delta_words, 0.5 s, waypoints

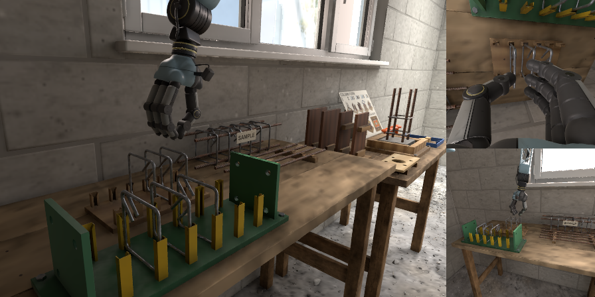R -120 147 745, -14 98 -15, -69 -21 -70, 16, tips 0 -21 176, 30 19 178, 0 19 178, -30 19 178. Camera 318, 0 25 97, 100 -2 0

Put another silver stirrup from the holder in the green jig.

R left 3 down 12 away 9 tipaway 0 open 1t500500500i500500500m500500499r500500500
